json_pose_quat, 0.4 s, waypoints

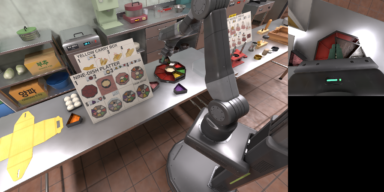R 586 -289 100, 34 0 -94, 0 -100 0, 2. Base. Camera 95 496 670, 47 -51 -72, -78 -63 -7
{"arm": {"position": [0.586, -0.289, 0.100], "rotation": [0.001, -0.985, -0.002, -0.171], "gripper": 0.002}, "base": [0.000, 0.000, 0.000]}

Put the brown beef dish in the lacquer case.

{"arm": {"position": [0.605, -0.301, 0.085], "rotation": [-0.001, -0.985, -0.001, -0.174], "gripper": 0.000}}
